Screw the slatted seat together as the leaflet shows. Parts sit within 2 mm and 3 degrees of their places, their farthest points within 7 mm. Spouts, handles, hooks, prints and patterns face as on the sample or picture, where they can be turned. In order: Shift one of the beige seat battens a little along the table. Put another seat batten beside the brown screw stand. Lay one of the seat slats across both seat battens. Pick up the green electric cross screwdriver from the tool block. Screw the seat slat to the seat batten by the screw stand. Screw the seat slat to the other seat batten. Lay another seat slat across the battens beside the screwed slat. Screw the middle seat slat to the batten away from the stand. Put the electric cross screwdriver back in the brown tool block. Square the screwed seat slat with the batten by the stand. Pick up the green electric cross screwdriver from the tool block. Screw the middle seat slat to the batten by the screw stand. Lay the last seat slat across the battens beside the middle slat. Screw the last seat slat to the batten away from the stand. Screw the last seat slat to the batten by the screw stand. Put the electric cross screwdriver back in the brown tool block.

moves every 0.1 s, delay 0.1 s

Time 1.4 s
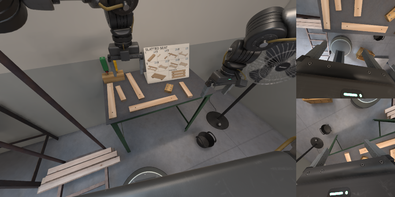C547 R584593341500600500402500483110e624500299 L477568350500600500598500518110e437497302

hold
R500498500 L500498500
R500494500e500494500 L500494500e500494500
R500487500e500487500 L500488500e500487500
R500481499e500481501 L500481499e499481500
R500476499e500477499 L499476499e500477500
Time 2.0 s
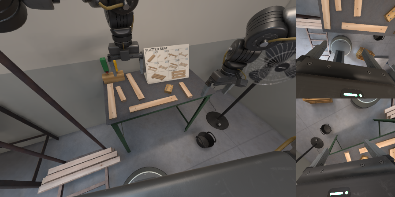C548 R584592341500600500402500483110e624499298 L477568351500600500598500518110e437496302

R499471499e500474498 L500470499e502474498
R500471500e499474498 L500471500e502474498
R500475500e499476499 L500475500e501476499
R500477500e500477500 L500478500e500478500
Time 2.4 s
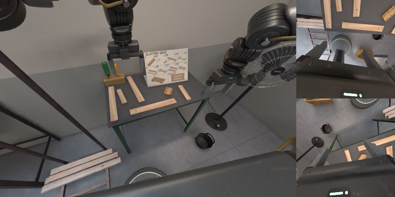C547 R584591341500600500402500482110e623498298 L477566350500600500598500518110e438495302

R500479500e500478501 L500479500e499478501
R500478500e500478501 L500478500e499478501
R500478500e500477501 L499477500e500477500
R499476500e500477500 L500477500e500477500
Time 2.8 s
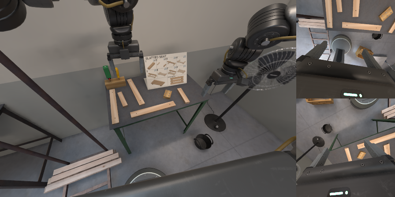C548 R584591341500600500402500483110e624498298 L477567350500600500598500518110e437495302

R500477500e500477500 L500477500e500477500
R500476500e500477500 L500477500e500477500
R500477500e500477500 L500476500e500477500
R500477500e500477500 L500477500e500477500
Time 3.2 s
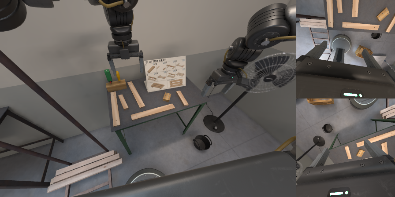C547 R584591341500600500402500482110e623498298 L477567351500600500598500518110e438495302

R500477499e500477500 L500477499e500477500
R500478499e500477500 L499478499e499477500
R499480500e500478501 L499480500e498478501
R499486500e500483503 L500486500e497482502
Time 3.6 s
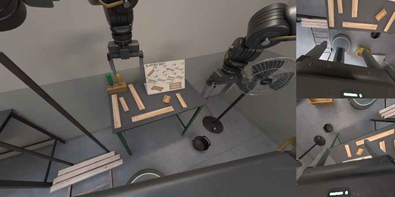C547 R584591341500600500402500483110e623498298 L477567350500600500598500518110e437495302

R499492500e501490502 L500493500e498490502
hold
hold
hold
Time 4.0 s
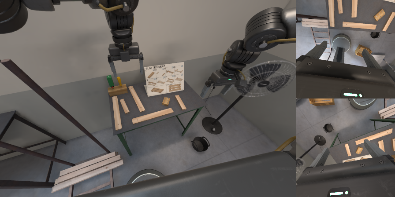C547 R584593341500600500402500483110e624500299 L477569350500600500598500518110e437497302

hold
R500499499
hold
hold
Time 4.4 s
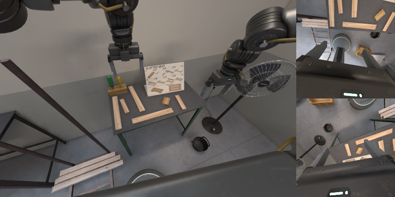C547 R584593341500600500402500483110e624500299 L477568350500600500598500518110e437497302

R500501500500498501500
R501501499500497502500e503500496
R502502498500495504500e505500494
R502502497500494505500
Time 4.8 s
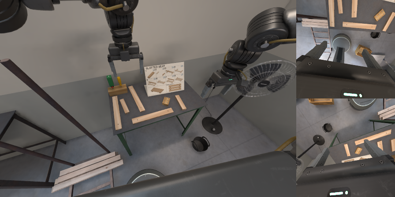C548 R584593341498600500402498480110e624500298 L477568350500600500598500518110e437497302

R502503497500492506500e508502491
R501503497500490507500e508501489
R501504497501489509500e510501487
R501504497502487510500e513503485
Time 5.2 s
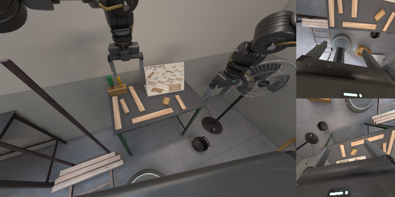C547 R585594340489599499406490468110e627500295 L477568350500600500598500518110e437497302

R501505496503486511500e515505484
R501505495505484512500e515507483
R500504496506483514500e516508482
R498504496508482515500e517510481
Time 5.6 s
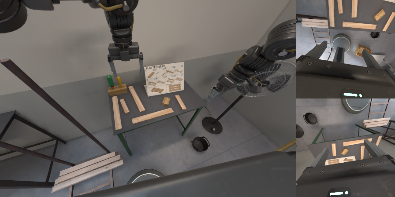C547 R585597338474597501417478449110e633502289 L477568350500600500598500518110e437497302

R497504496510480516500e518512480
R496504495513479517500e518514479
R495503495516479518500e518516478
R494502496519478518500e518518479
